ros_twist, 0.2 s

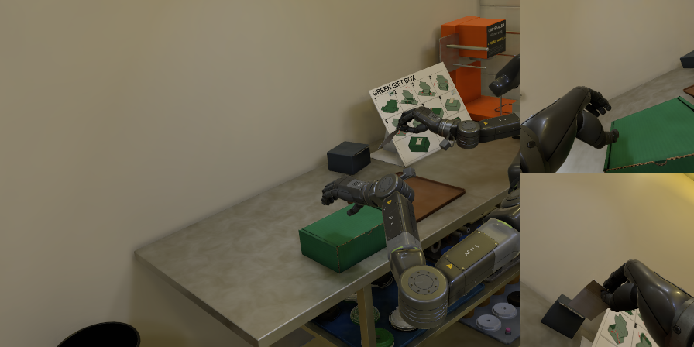R 579 -375 180, 89 -12 -44, 44 1 90, 0, tips 15 43 123, 20 54 125, 4 53 125, -12 47 121, -27 50 109. L 528 189 172, 53 -26 -81, -81 13 -57, 41, tips 15 -19 124, 21 -75 126, 4 -74 125, -12 -75 122, -28 -77 109. Base. Camera -188 1510 914, 55 -75 -38, -83 -53 -14

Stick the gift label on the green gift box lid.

right_twist: {linear: {x: -0.186, y: 0.028, z: 0.022}, angular: {x: 0.00, y: 0.00, z: 0.00}}
right_gripper: {position: 0.000}
right_thumb: {thumb_x: 0.000, thumb_y: 0.000, thumb_z: 0.000}
right_index: {index_x: 0.000, index_y: 0.000, index_z: 0.000}
right_middle: {middle_x: 0.000, middle_y: 0.000, middle_z: 0.000}
right_ring: {ring_x: 0.000, ring_y: 0.000, ring_z: 0.000}
right_little: {little_x: 0.000, little_y: 0.000, little_z: 0.000}
left_twist: {linear: {x: 0.000, y: 0.000, z: 0.000}, angular: {x: 0.00, y: 0.00, z: 0.00}}
left_gripper: {position: 0.040}
left_thumb: {thumb_x: 0.000, thumb_y: 0.000, thumb_z: 0.000}
left_index: {index_x: 0.000, index_y: 0.000, index_z: 0.000}
left_middle: {middle_x: 0.000, middle_y: 0.000, middle_z: 0.000}
left_ring: {ring_x: 0.000, ring_y: 0.000, ring_z: 0.000}
left_little: {little_x: 0.000, little_y: 0.000, little_z: 0.000}
cmd_vel: {linear: {x: 0.000, y: 0.000}, angular: {z: 0.00}}
